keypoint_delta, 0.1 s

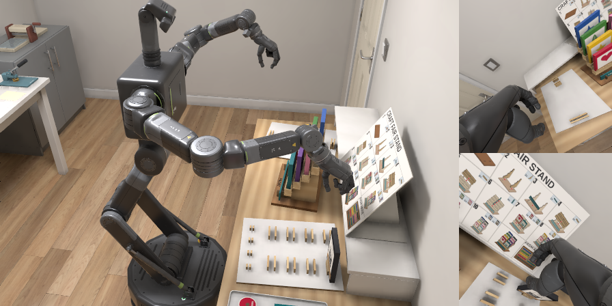R 332 878 1058, 0 100 -1, 99 -1 -15, 28, tips 15 25 125, 23 68 125, 6 68 126, -10 40 66, -21 39 59. L 164 769 1806, 0 100 0, -98 0 18, 28, tips 15 -25 124, 23 -68 125, 6 -68 125, -10 -40 66, -21 -39 59. Base. Camera 1128, -1 57 82, 100 1 0

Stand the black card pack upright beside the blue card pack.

R496520442496500499505500500t500499500i500500500r500500500l500500500 L500499500496501501505501499t500500500m500499500r500500499l500500500 B500500500
